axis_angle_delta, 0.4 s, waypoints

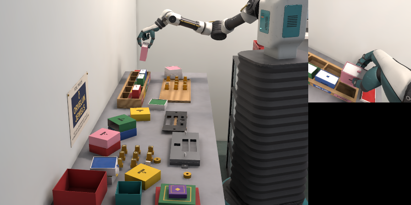R 540 -547 233, 23 16 -96, 93 -33 17, 31, tips 15 24 124, 24 70 125, 6 70 125, -10 43 56, -22 42 51. Base. Camera 1143 1797 738, -25 -91 -34, -96 27 0

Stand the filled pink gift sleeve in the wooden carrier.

position: -0.2 -0.2 -1.9; gripper: 1.6; thumb: 0.1 1.4 -0.3; index: -0.1 -0.6 -0.2; middle: 0.0 -0.6 -0.2; ring: 0.0 0.0 0.0; little: 0.0 0.0 0.0
base: 0.0 0.0 0.0
